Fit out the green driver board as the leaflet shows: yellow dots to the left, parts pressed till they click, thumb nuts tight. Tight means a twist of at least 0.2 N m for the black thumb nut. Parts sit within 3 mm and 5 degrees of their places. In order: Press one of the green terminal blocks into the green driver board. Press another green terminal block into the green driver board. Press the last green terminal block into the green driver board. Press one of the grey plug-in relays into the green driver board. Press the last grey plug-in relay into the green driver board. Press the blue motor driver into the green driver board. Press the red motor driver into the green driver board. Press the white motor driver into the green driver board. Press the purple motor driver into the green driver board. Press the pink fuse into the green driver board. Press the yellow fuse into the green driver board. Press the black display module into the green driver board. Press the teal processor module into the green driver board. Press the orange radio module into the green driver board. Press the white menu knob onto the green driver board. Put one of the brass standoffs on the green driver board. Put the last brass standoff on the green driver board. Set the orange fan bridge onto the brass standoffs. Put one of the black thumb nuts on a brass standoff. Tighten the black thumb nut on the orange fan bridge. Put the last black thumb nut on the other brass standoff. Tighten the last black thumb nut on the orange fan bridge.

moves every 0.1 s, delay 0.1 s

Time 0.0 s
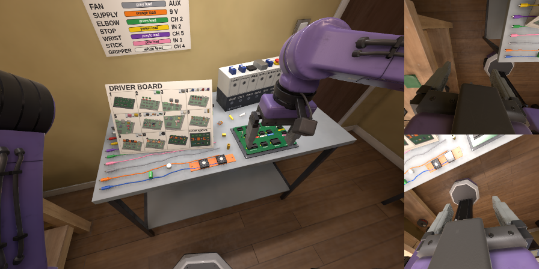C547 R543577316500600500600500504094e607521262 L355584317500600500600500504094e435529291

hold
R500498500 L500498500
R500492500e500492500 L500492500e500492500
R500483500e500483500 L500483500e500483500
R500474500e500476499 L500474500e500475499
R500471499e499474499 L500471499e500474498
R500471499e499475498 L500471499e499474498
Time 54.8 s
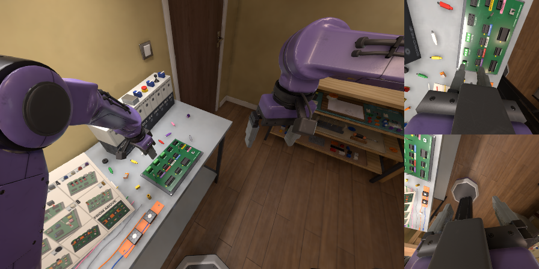C547 R543577316500600500600500505094e607521262 L445634349511599509587495451031e448522285

L466451494493470491500
L464450492493468492500e489483480
L462450488493466495500
L461452485493465497500
L458457482492464498500
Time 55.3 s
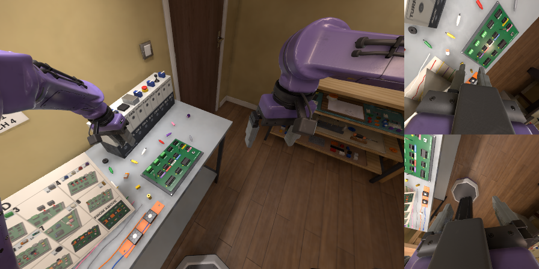C547 R543577316500600500600500505094e607521262 L429611345519598507598481499031e443513275

L454461480492463499500
L451467477493463501500
L449472475493462502500e503495490
L449477472493462503500e504497493
L448480469493462503500e502498496
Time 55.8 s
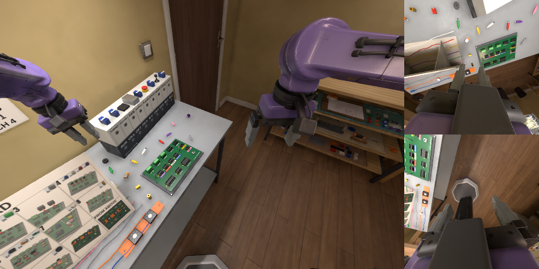C547 R543577316500600500600500505094e607521262 L407595335515599507581484557031e442508267

L448484466495462504500
L448488463496462505500
L449493460497462505500
L450498458497463505500
L451503457498463506500
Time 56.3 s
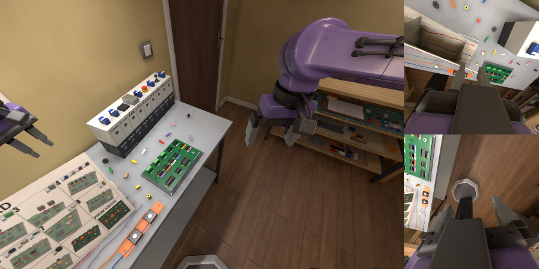C547 R543577316500600500600500505094e607521262 L383589318505600506534492594031e442507264

L452507457498464506500e497504509
L453510457498465505500e492506512
L453513457499465504500
L453517457499465503500
L453519458500466502500
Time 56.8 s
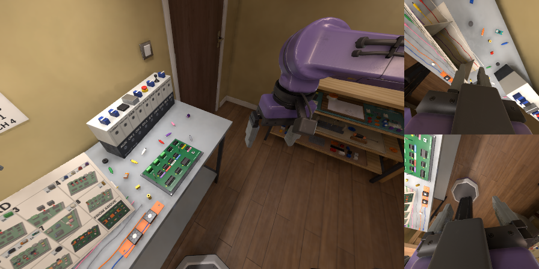C547 R543577316500600500600500505094e607521262 L361593298496600504478495597031e438508267

L453522460500466501500
L453525462501467500500
L454529465502467500500
L455533468502468499500
L456537471502468499500e452524508
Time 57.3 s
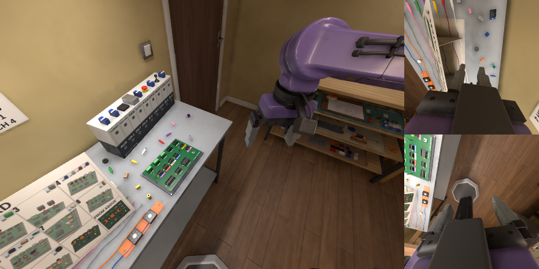C547 R543577316500600500600500505094e607521262 L340604281495600503431494572031e421513271

L458540474502468498500e451529506
L460544477501467498500
L463548480500466499500
L467551484498464500500
L471554488496463502500
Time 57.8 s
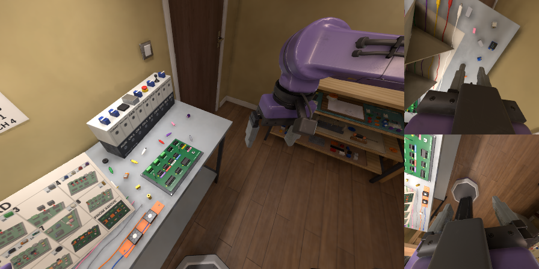C547 R543577316500600500600500505094e607521262 L322624270497600503404497527031e399526273

L477557492492464503500
L483558496490466504500
L489554498490472503500
L493548499492479502500
L497538499495486502500
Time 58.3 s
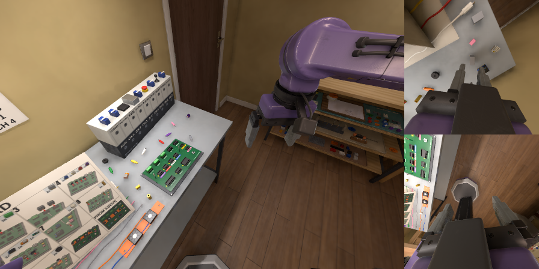C547 R543577316500600500600500505094e607521262 L313649267497599488403494475031e387549279

L499529500497491502500
L500516500499495501500
hold
hold
L500500500
hold
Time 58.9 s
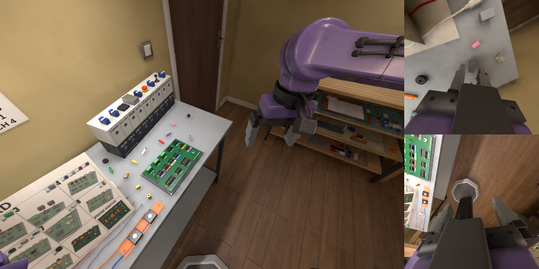C547 R543577316500600500600500505094e607521262 L313659267497599484407492465031e384559280

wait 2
L499504499
L498509499e499510501
L498514499
L498515500
L499512500
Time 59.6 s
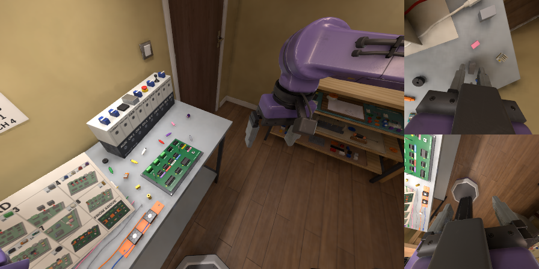C547 R543577316500600500600500505094e607521262 L312662267497599484407492465031e384562281

L500508500
hold
hold
hold
L500500500500500500469
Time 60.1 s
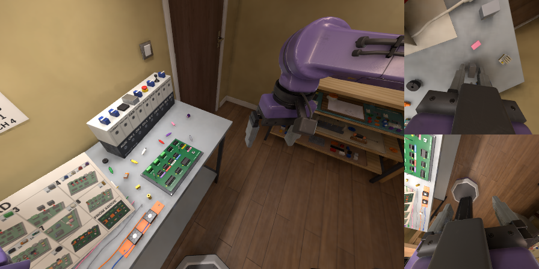C547 R543577316500600500600500505094e607521262 L312665267497599484407492465031e383564280

hold
hold
hold
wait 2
L500490500
L500478500
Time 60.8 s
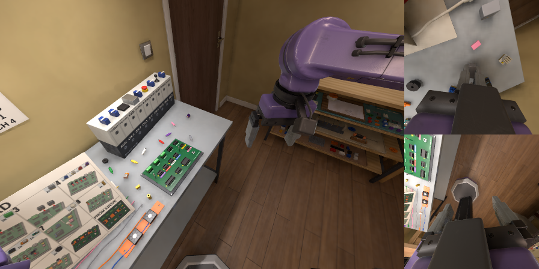C547 R543577316500600500600500505094e607521262 L312665267497599484407492465014e383564280

L502465502501503500500
L506457504501508500500
L513452512502515500500
L520450521504522499500
L528454530505529498500
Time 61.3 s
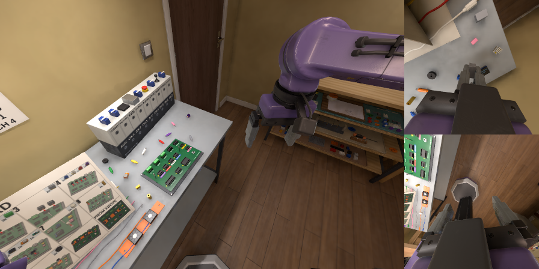C547 R543577316500600500600500505094e607521262 L315648270495599487403492477014e388552282

L533459537505533496500e533459504
L537466542503536496500
L538470545502537495500
L541474546501538496500
L542477545500538496500
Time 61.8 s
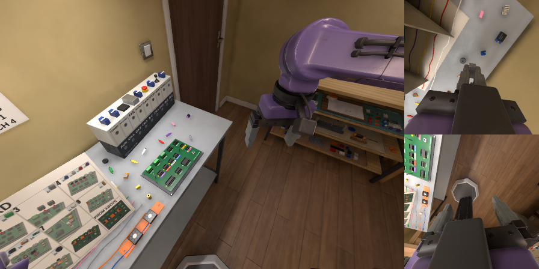C547 R543577316500600500600500505094e607521262 L330631288495600496405497530014e403533284

L545480544500538497500
L547482543500538497500
L548483543500539498500
L549484542500540498500e534486498
L550486541500540499500
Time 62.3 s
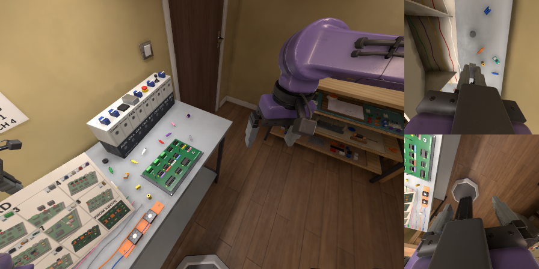C547 R543577316500600500600500505094e607521262 L351621308497600498440499580014e419523283

L551487540500540499500
L553489539499539499500
L553491539499539499500
L554494538500538499500
L555497537500538499500
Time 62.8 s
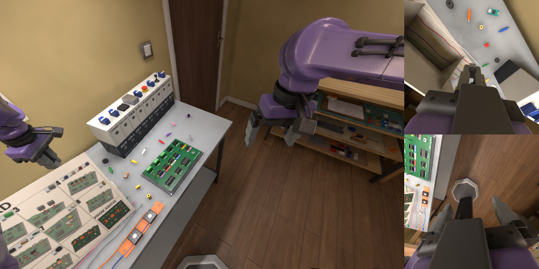C547 R543577316500600500600500505094e607521262 L375616326497600499499501600014e433518282

L556500535500538500500
L556503534500539500500e519501501
L556508533501539500500e516504504
L555511533501539499500e513506506
L555514533501538500500
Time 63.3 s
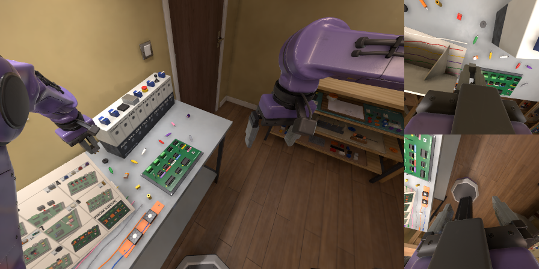C547 R543577316500600500600500505094e607521262 L401617342497600501558501581014e442518281

L554516532501537500500
L554518532501537500500
L553520532502536500500
L552522532502535500500
L551525532503535500500
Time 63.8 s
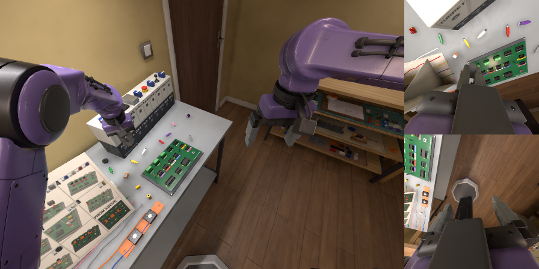C547 R543577316500600500600500505094e607521262 L427625357498600504594501534014e447524286

L550529531503537500500
L549532530504538499500
L546536529505537499500
L542538527505534498500
L534540521505529498500
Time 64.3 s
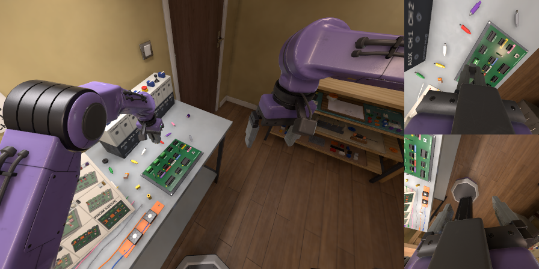C547 R543577316500600500600500505094e607521262 L449640371502600509597500475014e449536295

L524540515504523498500
L514536509503515499500
L506529505502509500500
L502517502501504500500
L500507500
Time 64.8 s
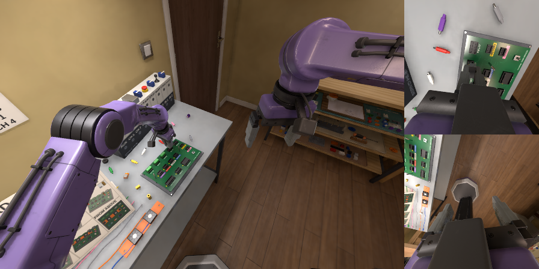C547 R543577316500600500600500505094e607521262 L459656377507599512585500448014e449551302

hold
hold
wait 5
L497500499
L495500499
L495502499e503500499
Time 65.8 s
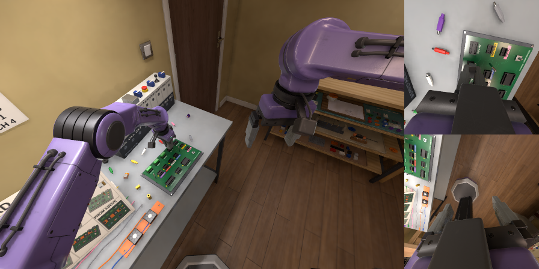C547 R543577316500600500600500505094e607521262 L458657377507599512585500447014e448553303

L498503500e503502500
L500504500
L500504500
L500505499
L500505499
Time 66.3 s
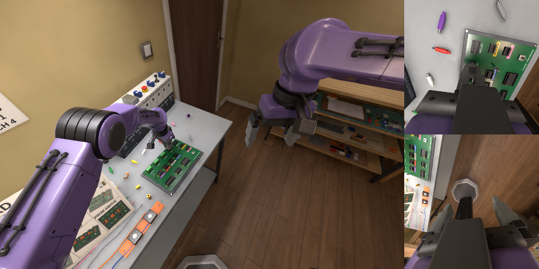C547 R543577316500600500600500505094e607521262 L457658376507599512585500447014e448553303

L500507500
L500509500
L500510500
L500512500
L499512499
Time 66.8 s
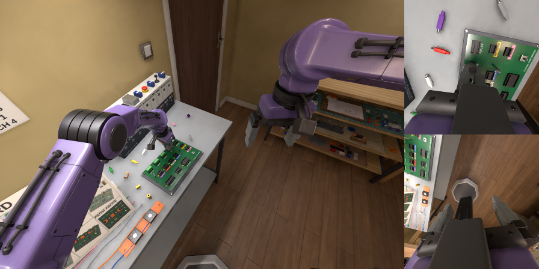C546 R543577316500600500600500505094e607521263 L457660377507599513585500447014e448555304

L499509499
L499504499
L499500499
L499499499
L499498499
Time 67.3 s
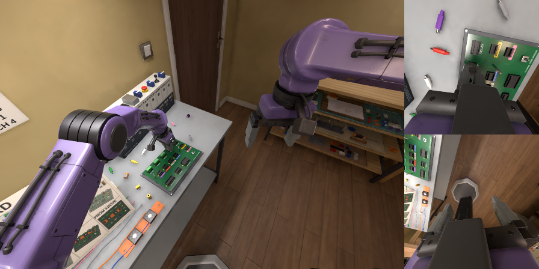C547 R543577316500600500600500505094e607521262 L457660377507599512585500447014e448555303

hold
hold
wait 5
L499498499500500500514
L499498499500500500510
hold
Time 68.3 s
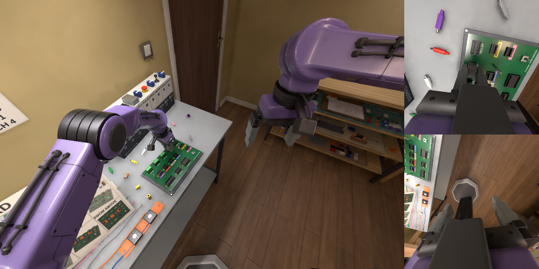C547 R543577316500600500600500505094e607521262 L457660376508599512585500447028e448555303

hold
L500495500
L499486500499498501500
L497474497499495501500
L493464493498492501500
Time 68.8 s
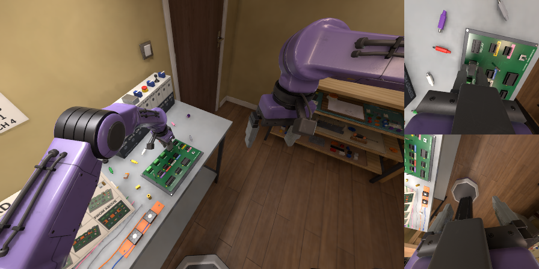C547 R543577316500600500600500505094e607521262 L457657376507599512586500449024e448553302

L487456488498488500496
L481451483497484500500
L475449478496480500500
L471449475495479499500
L468450473495477499500
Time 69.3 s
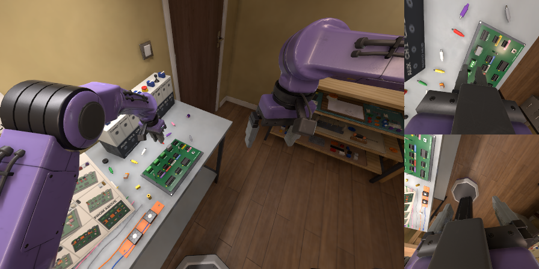C547 R543577316500600500600500505094e607521262 L449636369504599509595499470020e448536296

L466452472495477499500
L465455470495476498500e495470473
L462458469495476498500
L459462467495475499500
L457465466495474500500
